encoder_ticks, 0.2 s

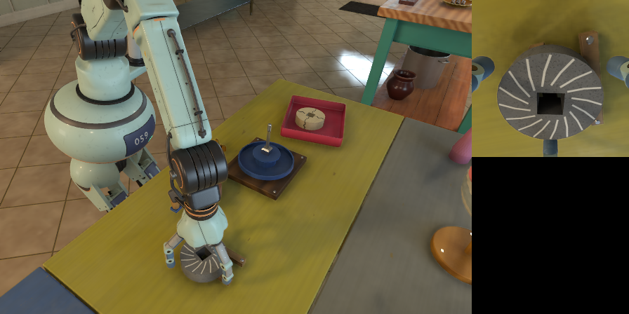R joints 33 45 84 7 44 -76, 463 -315 36, -1 1 -100, 78 63 0, 120, tips 0 -68 147, 59 34 147, -59 34 147. Torso joints 269. Base. Camera 679 -655 638, -31 70 -64, 90 43 3
2421,2564,3008,2123,2549,1183,120,0,-68,147,59,34,147,-59,34,147,269,0,0,2048

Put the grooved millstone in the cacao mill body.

2421,2566,3008,2123,2545,1182,120,0,-68,147,59,34,147,-60,35,147,269,0,0,2048
